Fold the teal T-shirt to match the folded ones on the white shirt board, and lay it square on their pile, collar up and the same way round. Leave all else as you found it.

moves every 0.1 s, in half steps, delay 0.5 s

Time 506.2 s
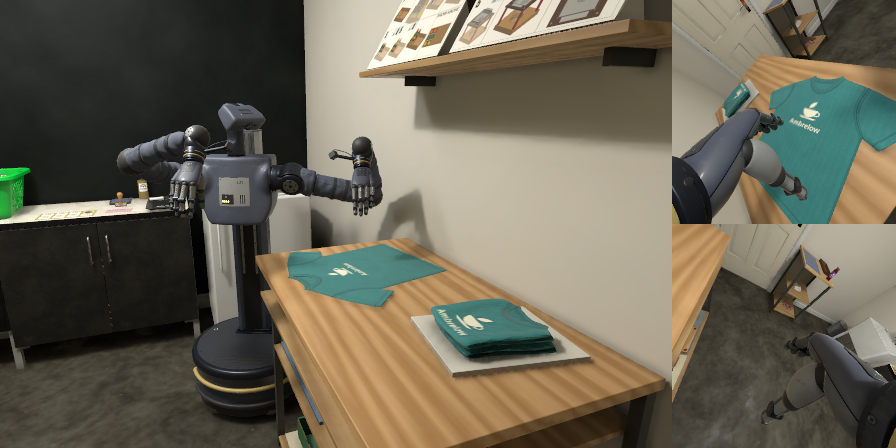C515 R398570550500600500496500400096t515488623i521606624m504606625r487607622l472604602e329543610 L516582605500600500505500600096t515512623i521394624m504394625r487393622l472396602e534587685

hold
R500496500 L500496500
R500488500e500488500 L500488500e500488500
R500478500e500476500 L500478500e500478500
R499468502e498466499 L499466502e499466502
R499458502e500460500 L499458502e500458500
R500448500e502454501 L500448500e502452496
R500446500e504452502 L500448500e502452496
R500452500e502456501 L500454500e501454498
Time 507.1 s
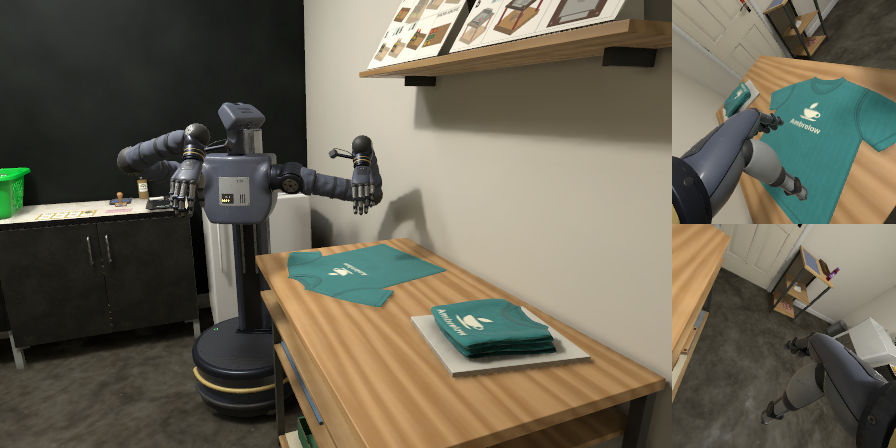C515 R398567550500600500496500400096t515488623i521606624m504606625r487607622l472604602e329540610 L516579605500600500505500600096t515512623i521394624m504394625r487393622l472396602e534585685

R500458500e500460500 L500458500e500458500
R500460500e500458500 L498458499e500458500
R500458500e500458500 L498456499e500458500
R499456502e500458500 L499456502e500458500
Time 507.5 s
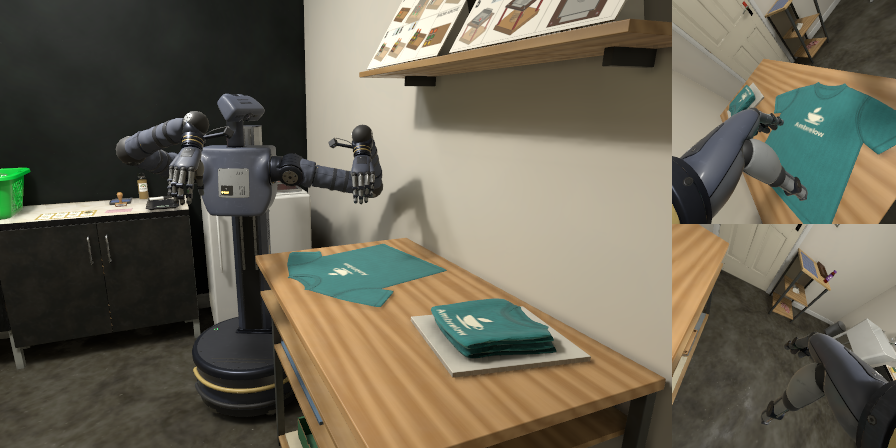C515 R398557550500600500495500400096t515488623i521606624m504606625r487607622l472604602e329531610 L516569605500600500505500600096t515512623i521394624m504394625r487393622l472396602e534575685

R499460502e498458499 L499460502e500460500
R500460500e498458499 L500460500e499460502
R498456499e500456500 L500454500e500456500
R500458500e500458500 L500458500e500458500
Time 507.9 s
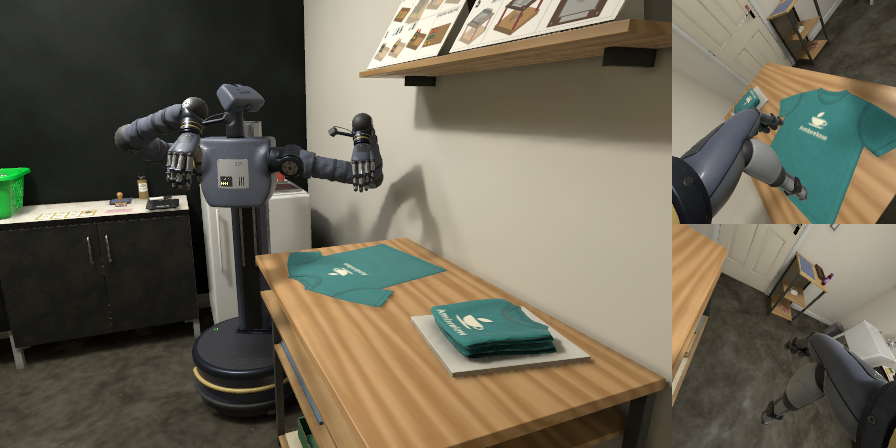C515 R398546550500600500496500400096t515488623i521606624m504606625r487607622l472604602e329522610 L516558605500600500505500600096t515512623i521394624m504394625r487393622l472396602e534566684

R499456502e500458500 L500458500e500458500
R500458500e500458500 L500458500e500458500
R500458500e500458500 L500458500e500458500
R500460500e500458500 L499458502e500458500
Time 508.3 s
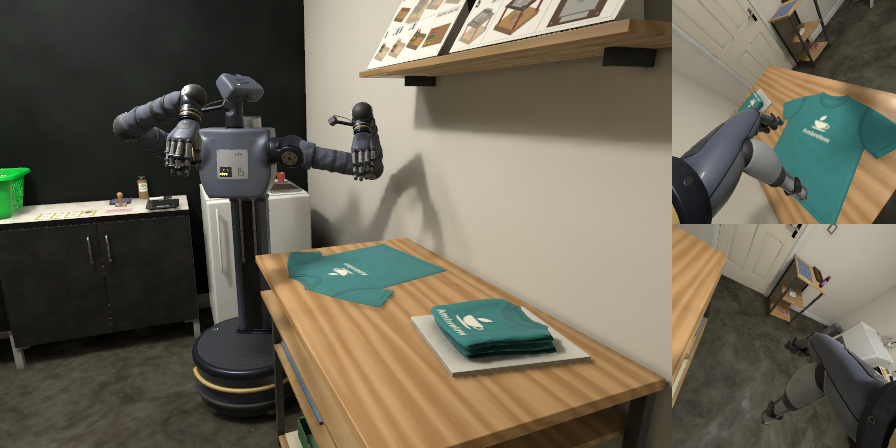C515 R398538550500600500496500400096t515488623i521606624m504606625r487607622l472604602e329513610 L516550605500600500505500600096t515512623i521394624m504394625r487393622l472396602e534556684

R500458500e500458500 L499458502e500458500
R500460500e498460499 L500460500e499460502
R499466502e496462498 L500468500e498464504
R499478502e496472498 L500478500e498474506
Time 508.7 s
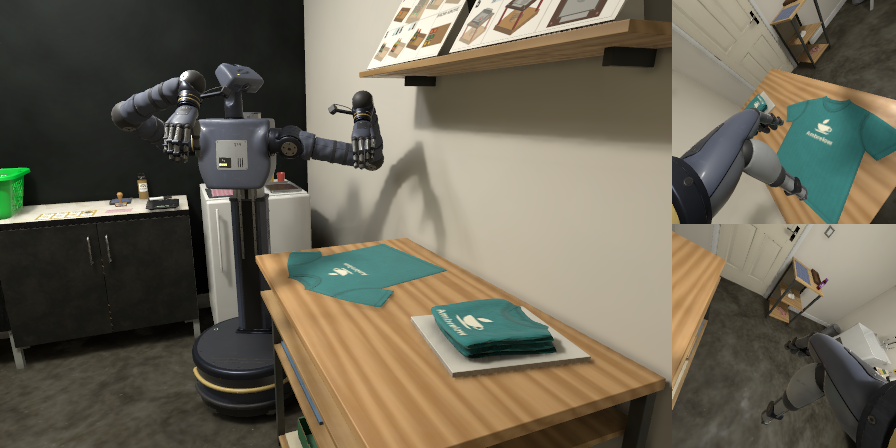C515 R398529550500600500496500400096t515488623i521606624m504606625r487607622l472604602e329504610 L516541605500600500505500600096t515512623i521394624m504394625r487393622l472396602e534547684

R498490499e498486499 L498488499
hold
hold
hold
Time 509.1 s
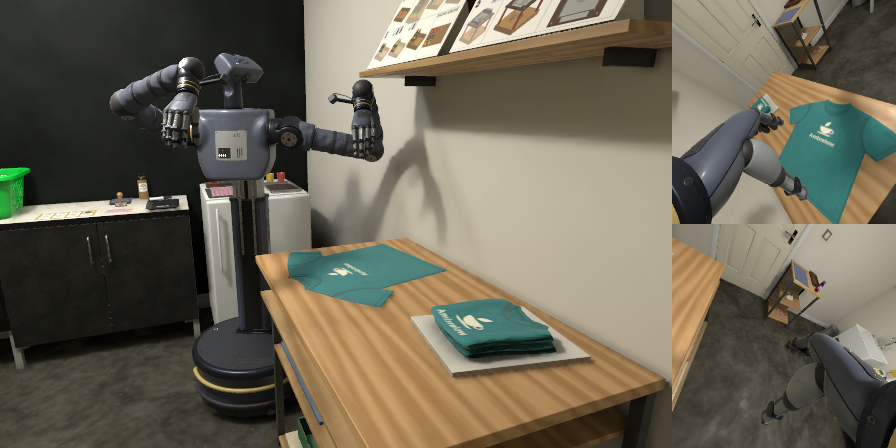C515 R398521550500600500496500400096t515488623i521606624m504606625r487607622l472604602e329495610 L516533605500600500505500600096t515512623i521394624m504394625r487393622l472396602e534539685

L496500498500500500500
hold
hold
L499500497
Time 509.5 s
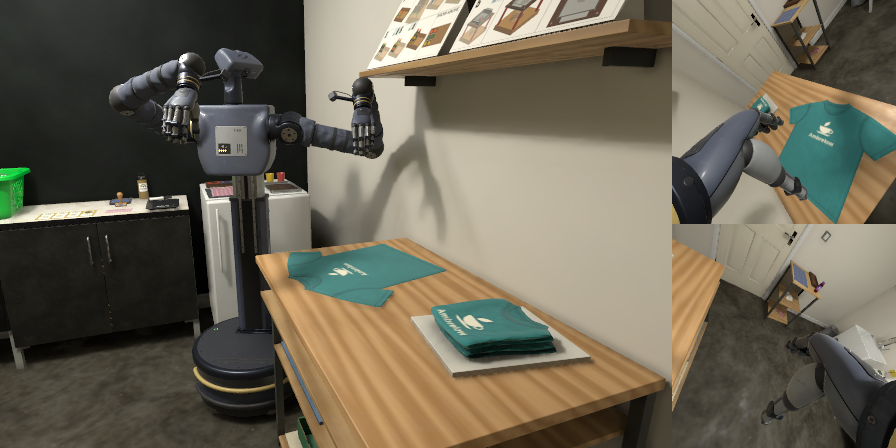C515 R398520550500600500496500400096t515488623i521606624m504606625r487607622l472604602e329493610 L516533606500600501505499600096t515512623i521394624m504394625r487393622l472396602e534538685

hold
Rt500503501i500497501m500497500r500497500l500498501 L496500498t500497501i500503501m500503500r500503500l500502501
R496506500t500511501i500489501m500488500r500488500l500491504 L492510494t500489501i500511501m500512500r500512500l500509504
R494516499t500512501i500489501m500488500r500488500 L485524489t500488501i500511501m500512500r500512500
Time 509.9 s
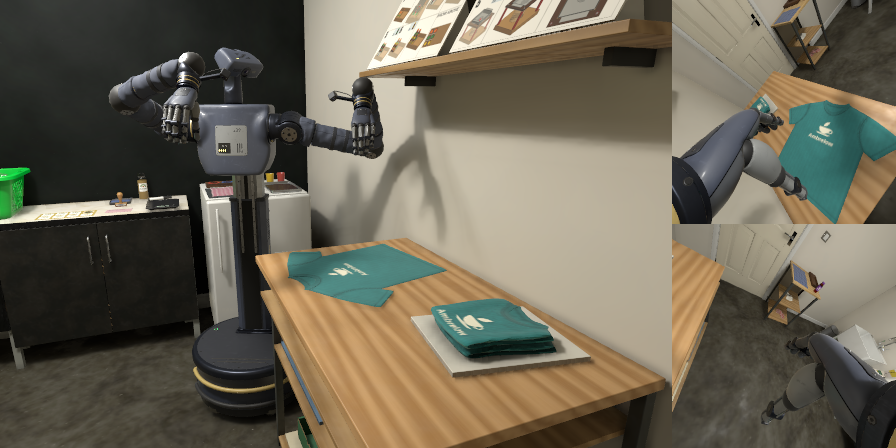C515 R398520550500600500496500400096t515488623i521606624m504606625r487607622l472604602e329493610 L516533605499600501505499600096t515512623i521394624m504394625r487393622l472396602e534538686

R491524496t500512500i500488500m500488500r500489500 L479534484t500488500i500512500m500512500r500512500
R487526494t500511500i500489500m500488500r500488500l501493503 L472538479t500489500i500511500m500512500r500512500l501507503
R485528495500502500500t500512500i500489500m500488500r500488500l501486503 L470540474498502499500t500488500i500511500m500512500r500512500l501514503
R486532496t500502500i500500499m500497500r500494500l500491503 L468542473t500498500i500500499m500503500r500505500l500509503
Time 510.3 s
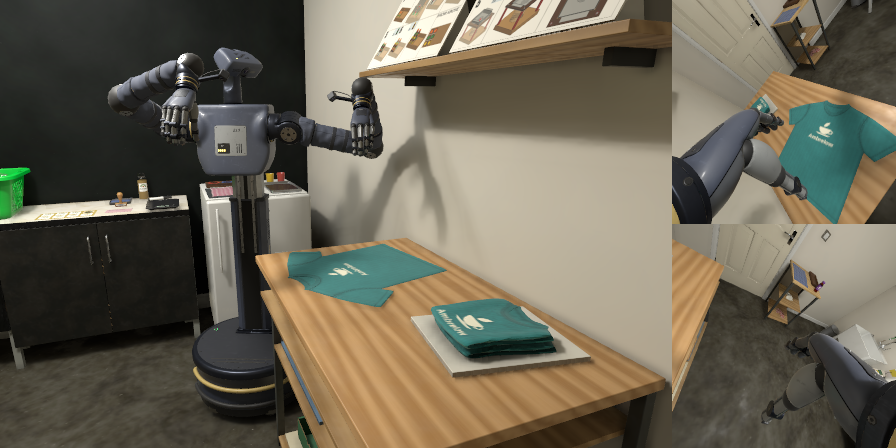C515 R397520550500600500495500400095t515492624i521601626m504602625r488602622l472601604e328493610 L515534604500600501505499600095t515508624i521399626m504398625r488398622l472399604e534538685

R485534495t500511500i500497500m500499500r500496500l500494501 L465542470t500489500i500503500m500501500r500504500l500506501
R483536495500502500500t500501500m500497500l500498500 L460542465t500499500m500503500l500502500
R481538494t500504500i500494500m500495500r500496500l500497500 L458540462t500496500i500506500m500505500r500504500l500503500
R479540493t500501500i500495500m500495500 L457540459498502499500t500499500i500505500m500505500
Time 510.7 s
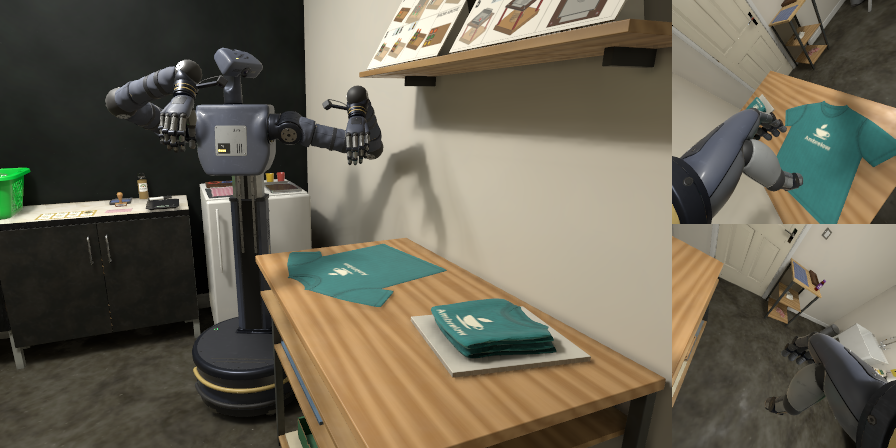C515 R395526549500600500495500400063t515507624i521585626m504586625r488586622l473590608e326496609 L509542600500600501506499600063t515493625i521415626m504414625r488414622l473410608e534538686

R481544494t501516498i500493499m500497499 L454538456t501484498i500507499m500503499
R481544494500502500500t500501500i500499500m500499500 L451538453t500499500i500501500m500501500
R479546493 L451536448
R479546493500502500500 L450538445500502500500
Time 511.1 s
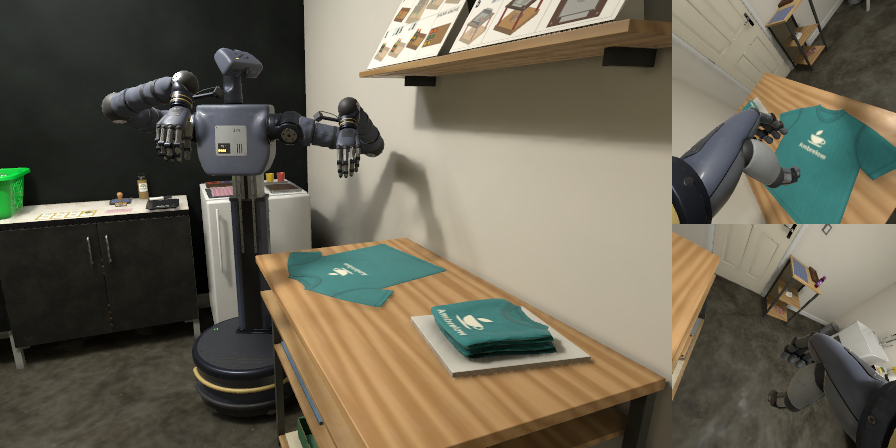C515 R391535547500600500494500400054t515513625i521581625m504581625r488581622l472582609e322501609 L500553592500600501506499600053t515487625i521419625m504419625r488419622l472418609e535534684

R477546492 L448536443e486418426
R479546493 L447536442e478430421
R479548493500502500500 L445536441e468436414
R479546493 L446532439497502501500
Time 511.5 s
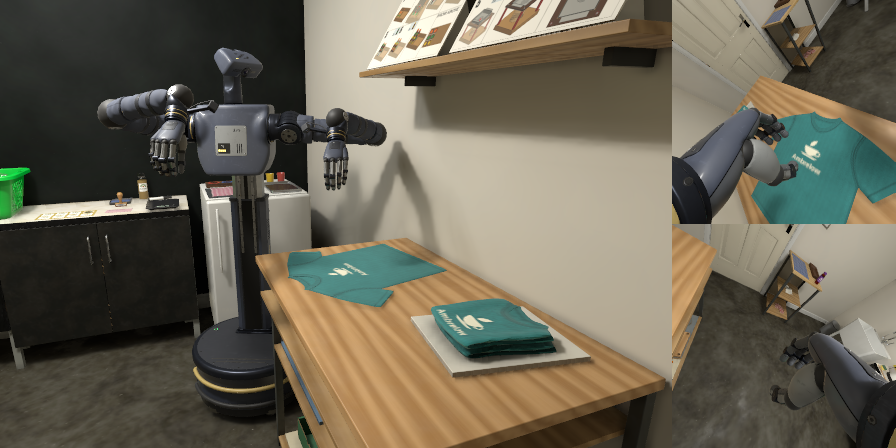C515 R387545546500600500493500400049t515516624i521579625m504580625r488580622l472582609e318506609 L490561581501600501507499600048t515484624i521421625m504420625r488420622l472418609e536520675

R478546495500502500500 L446528438
R481544494 L446526438e442452412
R481544494 L448524438e431448413
R481542494500502500500 L450522439e431462422
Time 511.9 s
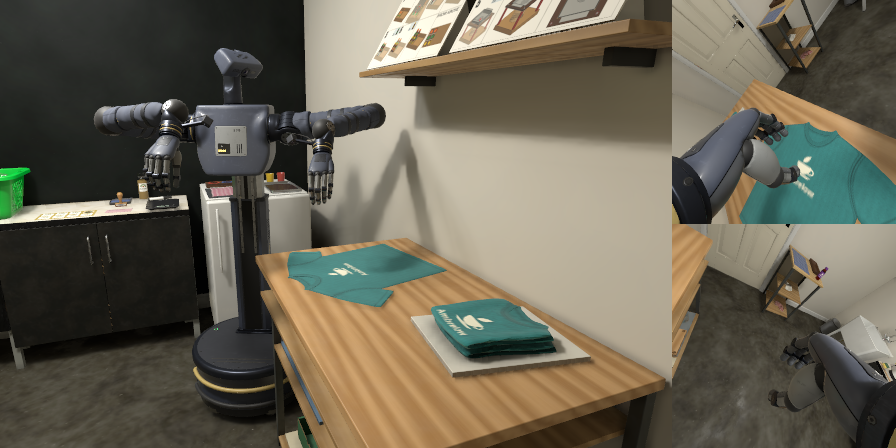C515 R382555544500600500492500400050t515514625i521579625m504580625r488580622l472582609e314511610 L479569569501600501508499600050t515486625i521420625m504420625r488420622l472418609e531504657

R480540496 L451518442497502501500
R483538495 L453516443
R485534495 L457512444
R486534496500502500500 L460510448500500500500
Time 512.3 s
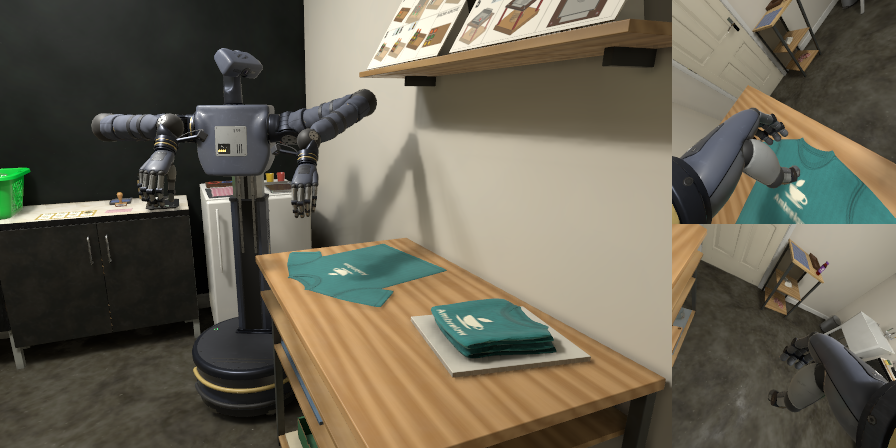C515 R378565543500600500491500400050t515514625i521579625m504580625r488580622l472582609e311516610 L467575556501600501509499600050t515486625i521420625m504420625r488420622l472418609e518493638

R486532496 L462508453
R486528496 L463506455
R488524497 L468504458498502499500
R491520496 L474502465
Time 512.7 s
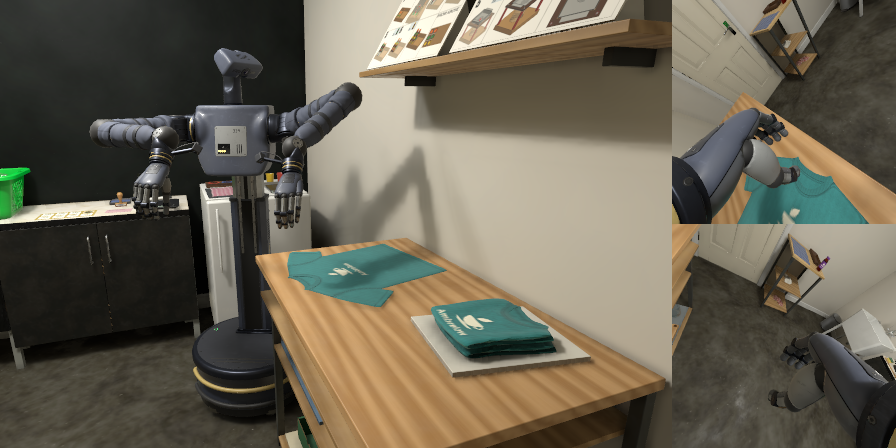C515 R375572542500600500490500400050t515514625i521579625m504580625r488580622l472582609e309520611 L459579545500600500510500599050t515486625i521420625m504420625r488420622l472418609e506492624

R494512498 L483500479
hold
R501500503
hold
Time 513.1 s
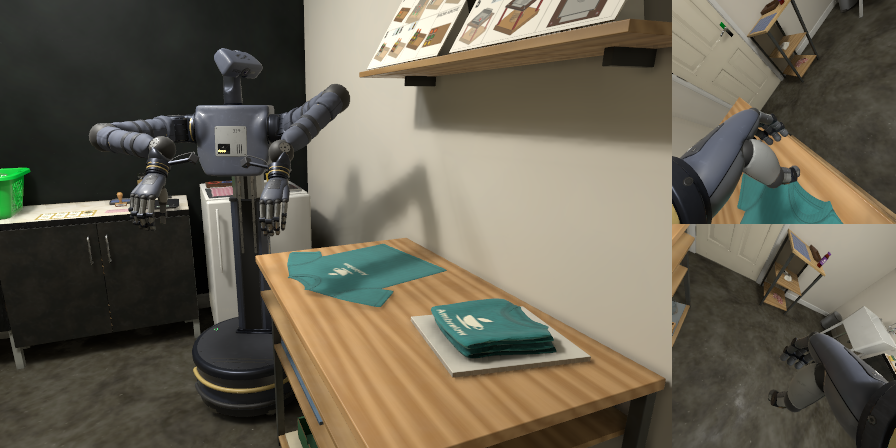C515 R372578541500600500489500401050t515514625i521579625m504580625r488580622l472582609e308523612 L451580535501600501511499599050t515486625i521420625m504420625r488420622l472418609e496494616

hold
hold
L503500499
L509496500
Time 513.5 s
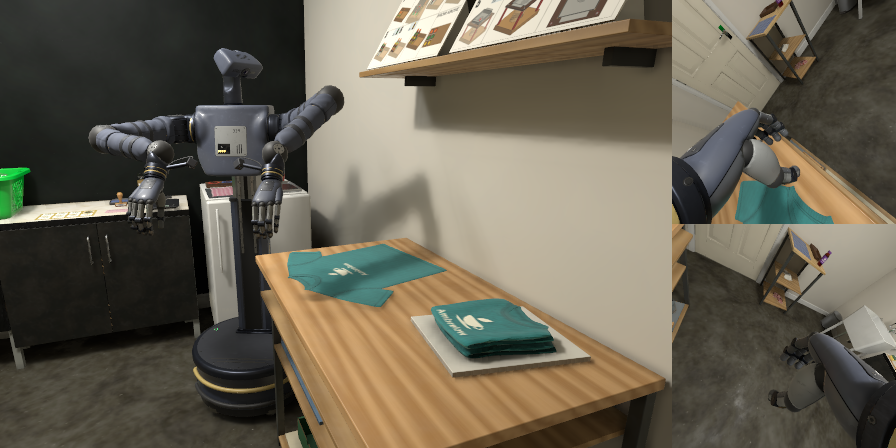C515 R371580541500600500489500401050t515514625i521579625m504580625r488580622l472582609e308524612 L449580532501600500511500599050t515486625i521420625m504420625r488420622l472418609e493494614

L522490501498496499500
L539482501496494498500
L554474502497492497500
L570468504495490496500e541494531
L583464510495488496500e551496539
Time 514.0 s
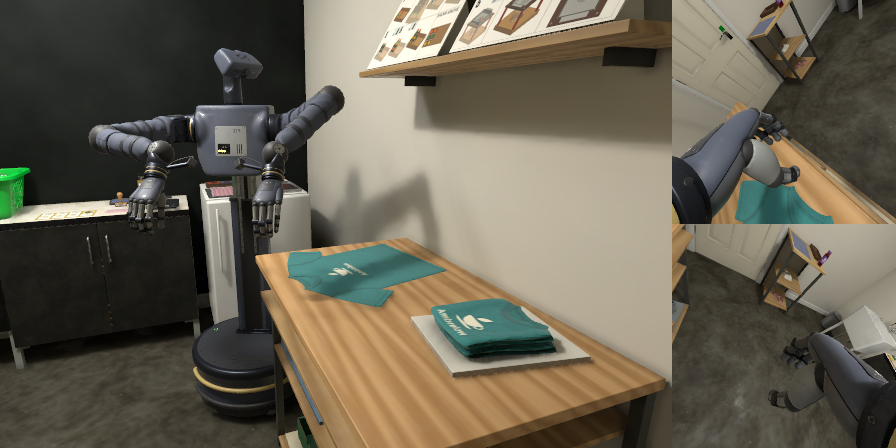C515 R371580541500600500489500401050t515514625i521579625m504580625r488580622l472582609e308524612 L449580532501600500511500599050t515486625i521420625m504420625r488420622l472418609e494494614

L594460515495488496500e555496548
L603458519493486495500e559498556
L610458528493484495500e562502564
L612460538494482498500e562504573
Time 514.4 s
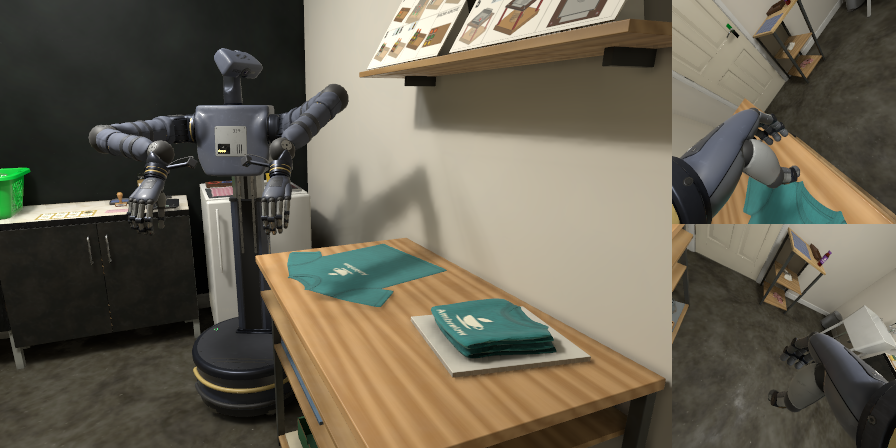C515 R371580541500600500489500401050t515514625i521579625m504580625r488580622l472582609e308524612 L458576532502600498506502600050t515486625i521420625m504420625r488420622l472418609e500492619

L613464547494480498500e562512579
L612468553494480498500e562528584
L612472559497480497500e560540589
L609478565498480495500
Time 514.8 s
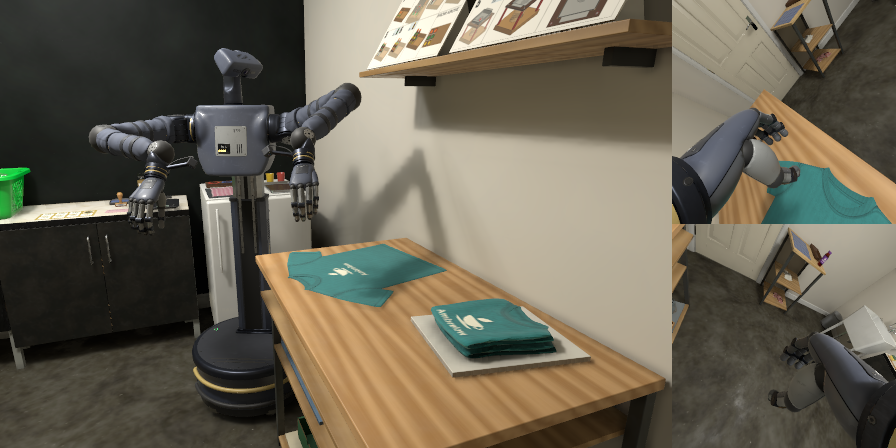C515 R371580541500600500489500401050t515514625i521579625m504580625r488580622l472582609e308524612 L482566536507600493495507600050t515486625i521420625m504420625r488420622l472418609e513492632

L603484569498480495500
L595492572498482495500
L585502576500482496500
L570512574502482496500
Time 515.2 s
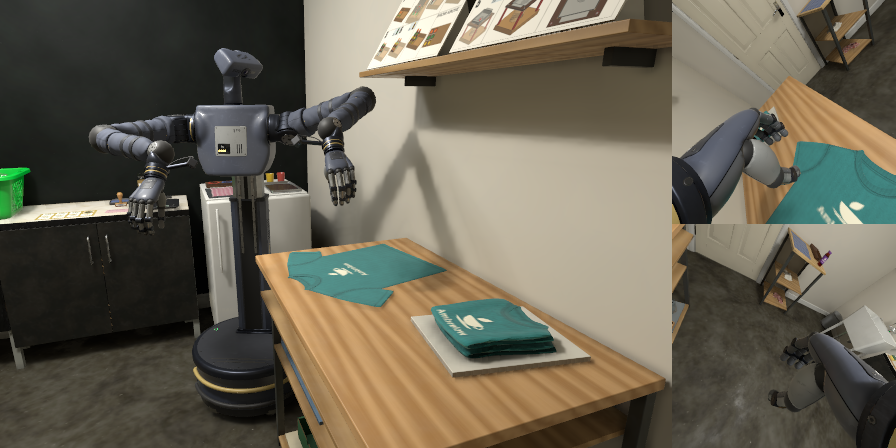C515 R371580541500600500489500401050t515514625i521579625m504580625r488580622l472582609e308524612 L504560546509599490482511598050t515486625i521420625m504420625r488420622l472418609e526498650

L555520570503484499500
L538528562504486502500e498598549
L526532557505486504500e489604536
L512534549504488506500e481602524
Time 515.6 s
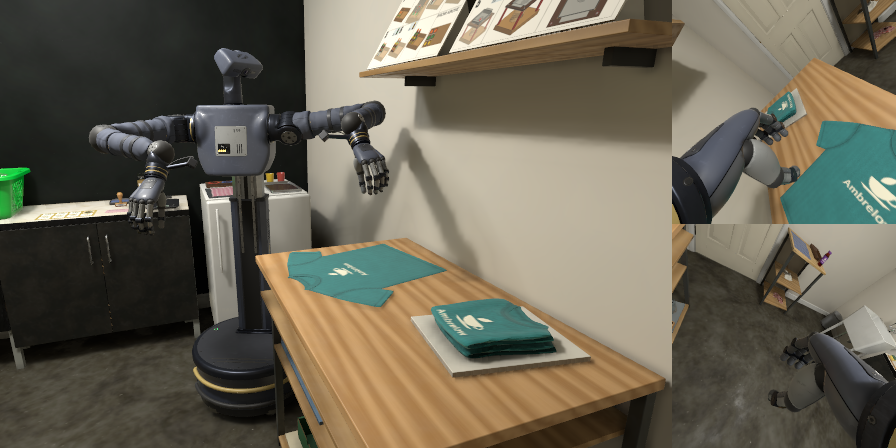C515 R371580541500600500489500401050t515514625i521579625m504580625r488580622l472582609e308524612 L525557561513599490469514594050t515486625i521420625m504420625r488420622l472418609e535513669

L500536541504490506500e475596517
L489534535503492508500e470590509
L482532527503494508500e465586500
L476530520503496508500e462578492
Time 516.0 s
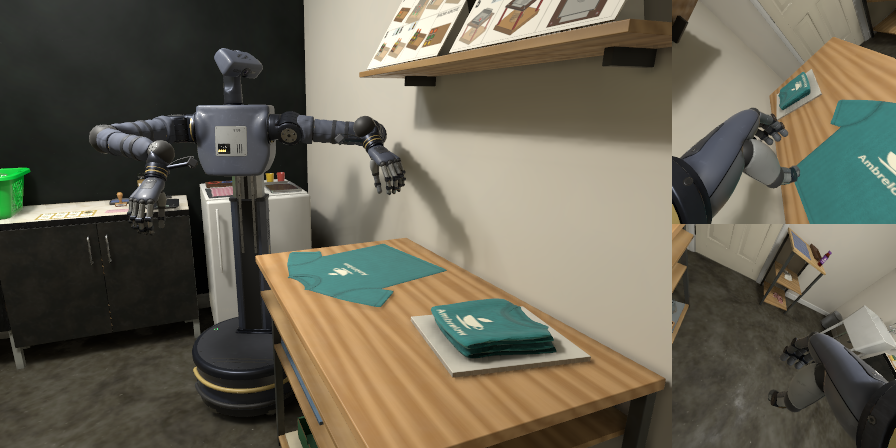C515 R372580541500600500489500401050t515514625i521579625m504580625r488580622l472582609e308524612 L536562575514599492458513590050t515486625i521420625m504420625r488420622l472418609e535535680

L474528515503498508500e461568490
L475522513503498508500e463560486
L477518512504498506500e465550485
L482514512505498504500e470540485
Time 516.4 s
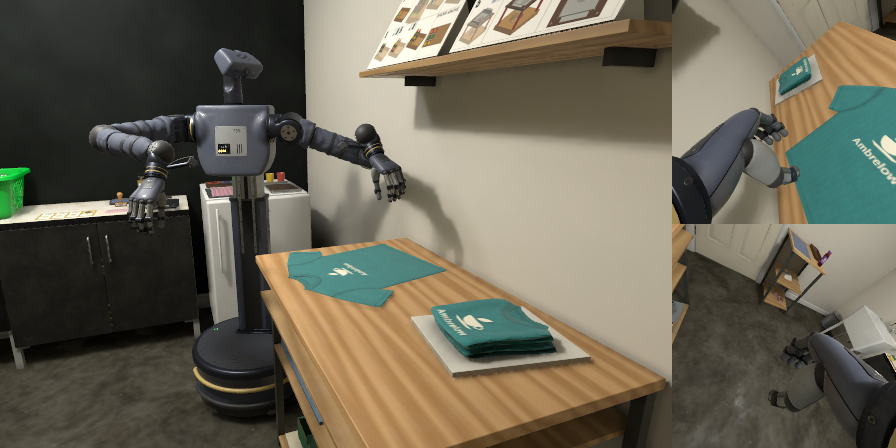C515 R371580541500600500489500401050t515514625i521579625m504580625r488580622l472582609e308524612 L535570585508600495451508587050t515486625i521420625m504420625r488420622l472418609e528555682

L485512509505498504500e475532487
L491508507e481524489
L494504504502500501500e488514493
L497502503
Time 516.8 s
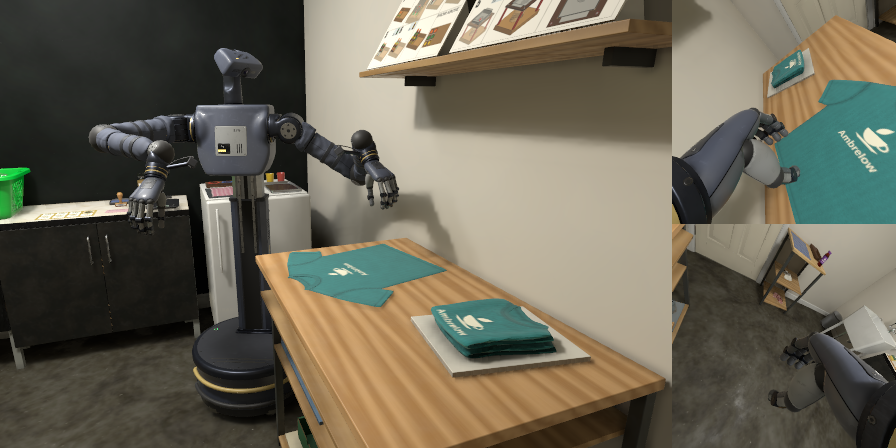C515 R371580541500600500489500401050t515514625i521579625m504580625r488580622l472582609e308524612 L530575587502600497449504586050t515486625i521420625m504420625r488420622l472418609e520568679

hold
L500500500
hold
hold
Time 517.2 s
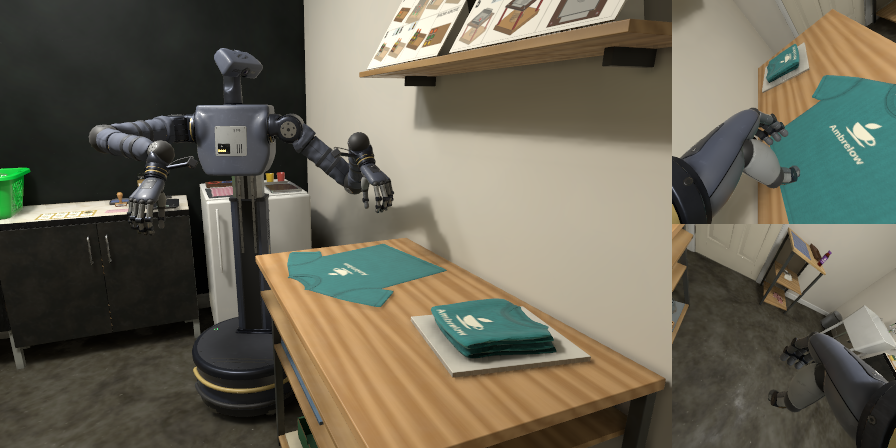C515 R371580541500600500489500401050t515514625i521579625m504580625r488580622l472582609e308524612 L527577589500600499448501586050t515486625i521420625m504420625r488420622l472418609e516573677

L498500499 B500500501
R502500501 B500500502
R504500500 L498500499 B500500503
R505500498 L496500498 B501500505
R507500499 L494500498500502500500 B501500506
R507500499500498500500 L493500495 B501500508
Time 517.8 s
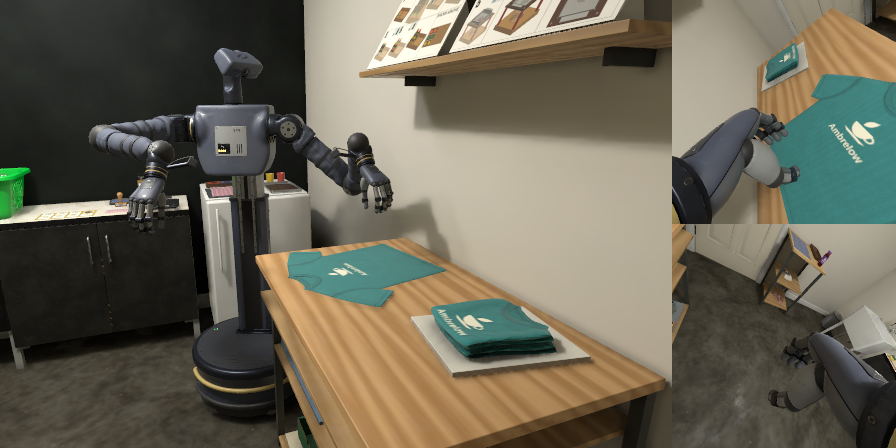C515 R372580541500600500489500401050t515514625i521579625m504580625r488580622l472582609e308524612 L527578589500600500448500586050t515486625i521420625m504420625r488420622l472418609e515574677

R507500499 L492500494500502500500 B502500509
R506500501 L490498493500502500500 B502500510
R507500499 L488500488500504500500 B502500511
R507500499500498500500 L484500487500504500500 B503500513
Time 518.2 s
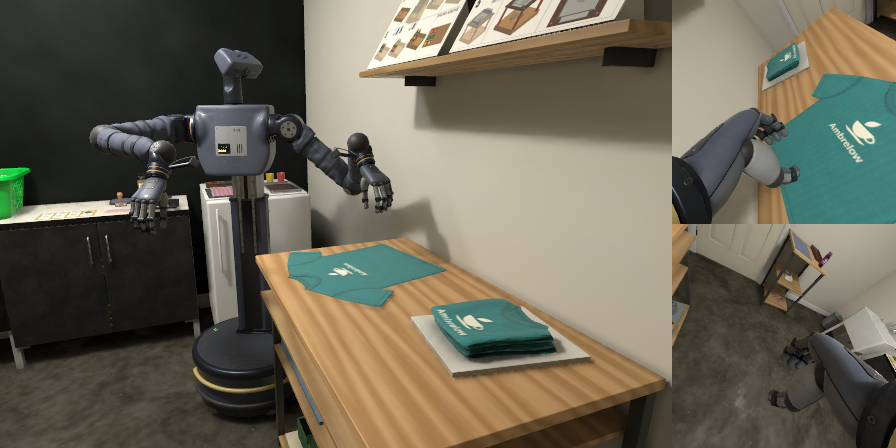C515 R374580540500600500490500400050t515514625i521579625m504580625r488580622l472582609e310524610 L527578590500600500448500585050t515486625i521420625m504420625r488420622l472418609e516574678

R506500501 L482500486500504500500 B503500514
R507500499 L481498483500506500500 B503500515
R506500501 L479500482500506500500 B503500516
R506500501500498500500 L477500482499506502500 B503500517
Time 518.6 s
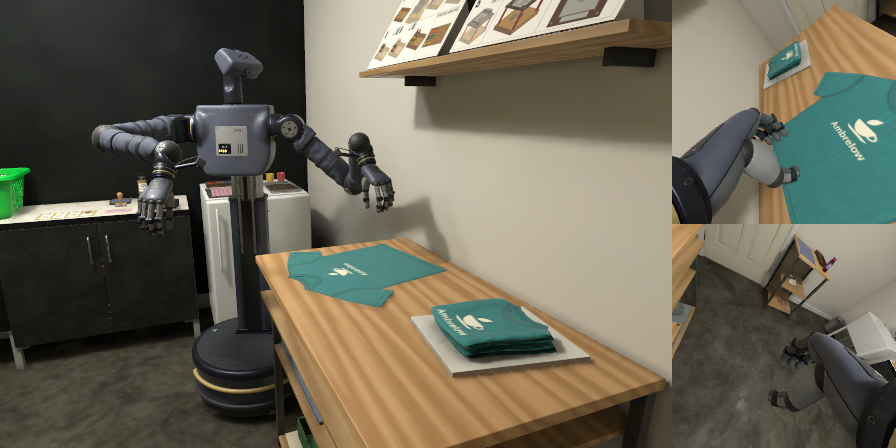C515 R380580539500600500494500400050t515514625i521579625m504580625r488580622l472582609e313524607 L528577591500600500447500585050t515486625i521420625m504420625r488420622l472418609e517573679

R504500500 L476500481499506502500 B503500518
R504500500 L475500478500506500500 B504500520
R506500501 L474498475500506500500 B504500521
R506500501 L472500475500508500500 B504500521
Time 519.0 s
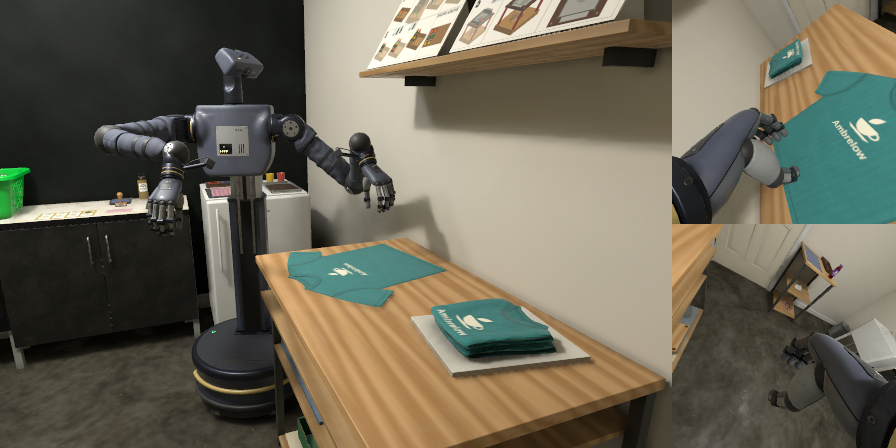C515 R388580537500600500499500400050t515514625i521579625m504580625r488580622l472582609e319524601 L529577592500600500447500584050t515486625i521420625m504420625r488420622l472418609e518573680

R504500500 L468500473500508500500 B505500521
R502498501500498500500 L467500470500508500500 B505500522
R504500500 L468500469500510500500 B504500523
R504500500 L467500470500510500500 B504500524
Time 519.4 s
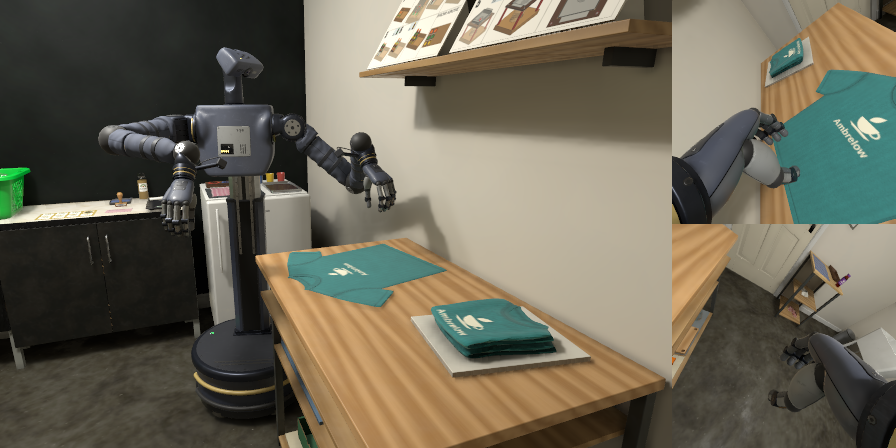C515 R399580535500600500506500400050t515514625i521579625m504580625r488580622l472582609e326524595 L530578594500600500445500584050t515486625i521420625m504420625r488420622l472418609e519572682

L464498471497508501500 B505500525
R502498501 L463500469497508501500 B505500525
R503500499 L463500464500510500500 B505500525
L463500464500510500500 B505500525
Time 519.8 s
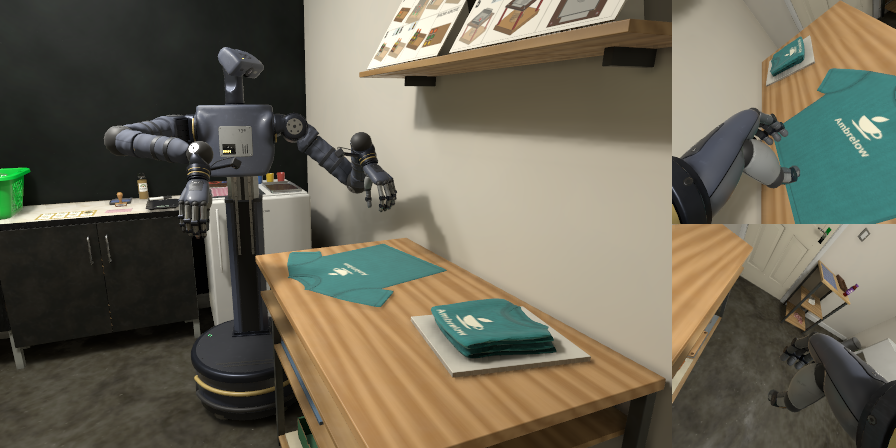C515 R411580534500600500513500401050t515514625i521579625m504580625r488580622l472582609e334524589 L531578594500600501445500584050t515486625i521420625m504420625r488420622l472418609e520572682

L462500466500510500500 B505500525
L460500465500510500500 B505500525
L463498464500510500500 B505500525
L463500464499510502500 B505500525
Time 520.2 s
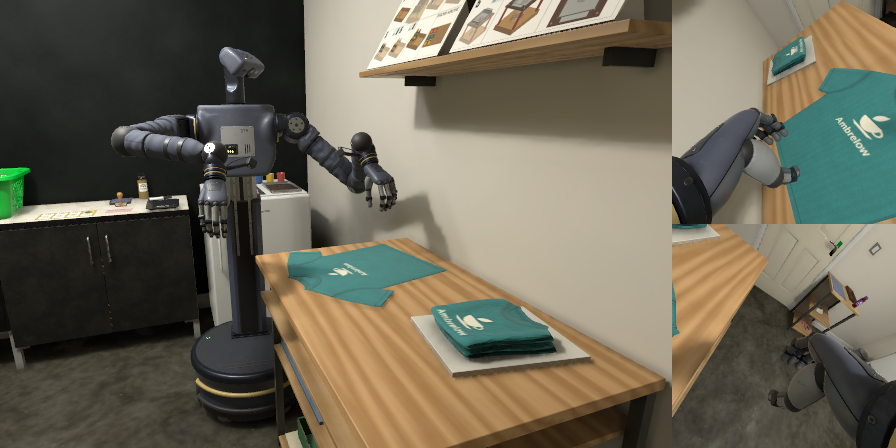C515 R426580533500600500521500402050t515514625i521579625m504580625r488580622l472582609e343524582 L531578595500600500445500583050t515486625i521420625m504420625r488420622l472418609e520573683

L462500466499510502500 B505500525
L460500465500510500500 B505500524
L462500466500510500500 B505500524
R497500501 L463498464498510499500 B504500524
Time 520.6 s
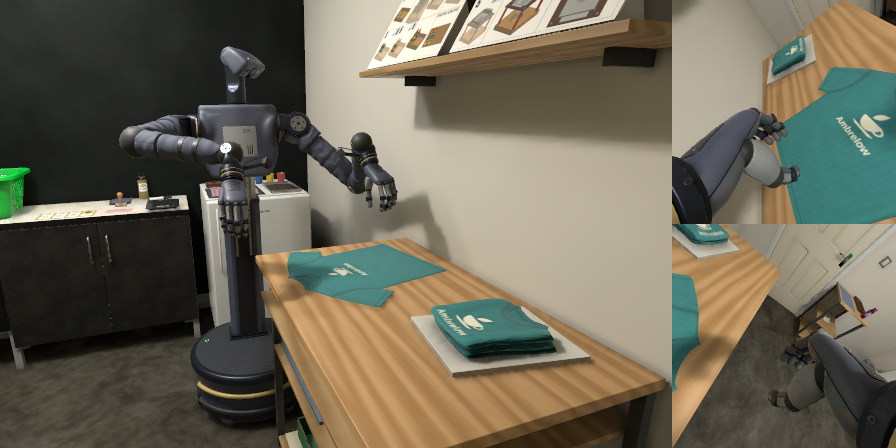C515 R438580533500600500528500404050t515514625i521579625m504580625r488580622l472582609e352524576 L531577595500600500445500583050t515486625i521420625m504420625r488420622l472418609e520573682

L465498465498510499500 B504500523
R496500500 L464500467500510500500 B504500522
R496500498 L464500467500508500500 B505500522
R496500498 L466500468500508500500 B504500521
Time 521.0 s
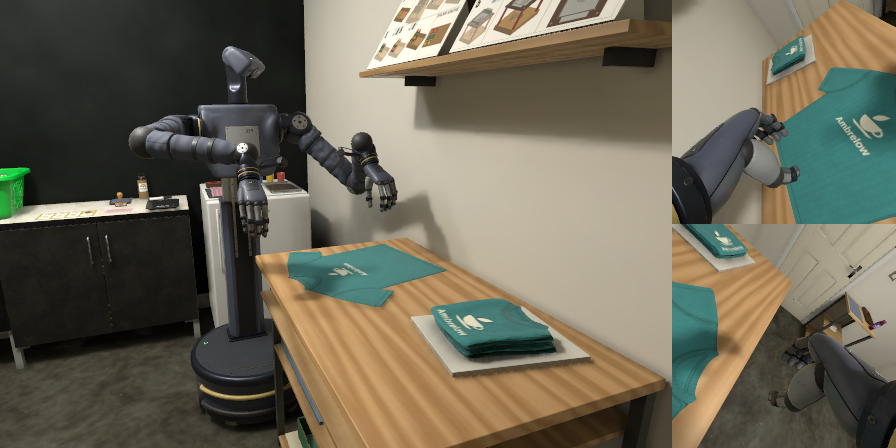C515 R449580534500600500535500406050t515514625i521579625m504580625r488580622l472582609e362524571 L531578595500600500445500583050t515486625i521420625m504420625r488420622l472418609e519574682

R496500498 L468500469500508500500 B504500520
R496498498 L467500470500508500500 B504500519
R496498500 L469498471500508500500 B504500518
R496500498500502500500 L471500472499508502500 B503500517
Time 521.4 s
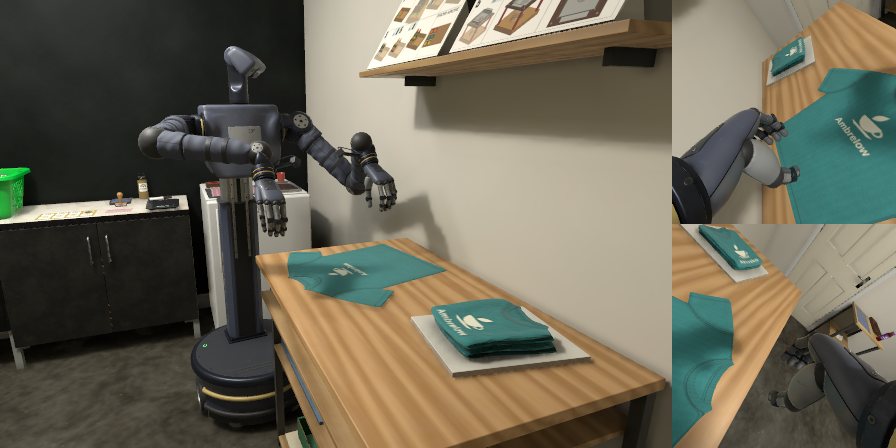C515 R460580536500600500541500409050t515514625i521579625m504580625r488580622l472582609e370524567 L531578595500600500445500584050t515486625i521420625m504420625r488420622l472418609e519574681

R494500498 L473500473500508500500 B503500516
R494500498 L474500475500508500500 B503500515
R494500498 L476498479500506500500 B503500514
R494500498500502500500 L476498479498506499500 B502500513
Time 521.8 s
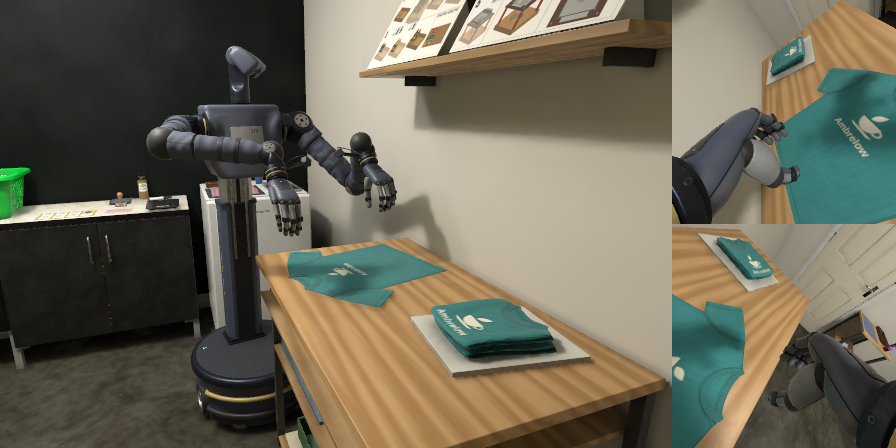C515 R470580538500600500547500412050t515514625i521579625m504580625r488580622l472582609e377524563 L530578594500600501445500584050t515486625i521420625m504420625r488420622l472418609e518574680

R494500499 L478500480498506499500 B502500511
R492498499 L482500481500504500500 B502500509
R491498496 L484500482500504500500 B502500508
R493500495501502498500 L485500485500504500500 B501500507
